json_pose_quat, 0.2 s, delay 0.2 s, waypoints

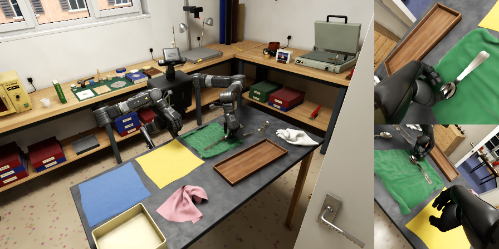R 385 -196 116, 0 0 -100, 94 33 0, 21, tips 15 29 124, 21 64 125, 4 65 125, -12 65 121, -28 66 110. L 564 38 50, -27 3 -96, -93 25 27, 20, tips 15 -29 124, 24 -64 125, 7 -64 125, -10 -40 66, -22 -39 60. Base. Camera 1319 -738 823, -70 46 -54, 59 80 -8
{"right": {"position": [0.385, -0.196, 0.116], "rotation": [0.002, -0.578, -0.816, 0.000], "gripper": 0.021, "thumb": [0.015, 0.029, 0.124], "index": [0.021, 0.064, 0.125], "middle": [0.004, 0.065, 0.125], "ring": [-0.012, 0.065, 0.121], "little": [-0.028, 0.066, 0.110]}, "left": {"position": [0.564, 0.038, 0.050], "rotation": [0.101, 0.606, -0.783, -0.096], "gripper": 0.020, "thumb": [0.015, -0.029, 0.124], "index": [0.024, -0.064, 0.125], "middle": [0.007, -0.064, 0.125], "ring": [-0.010, -0.040, 0.066], "little": [-0.022, -0.039, 0.060]}, "base": [0.000, 0.000, 0.000]}

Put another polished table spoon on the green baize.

{"right": {"rotation": [0.003, -0.577, -0.817, -0.002], "index": [0.021, 0.065, 0.125], "little": [-0.028, 0.066, 0.109]}, "left": {"position": [0.562, 0.083, 0.075], "rotation": [0.049, 0.670, -0.738, -0.054], "index": [0.023, -0.064, 0.125], "middle": [0.007, -0.065, 0.125], "little": [-0.021, -0.039, 0.060]}, "base": [0.001, 0.000, 0.000]}
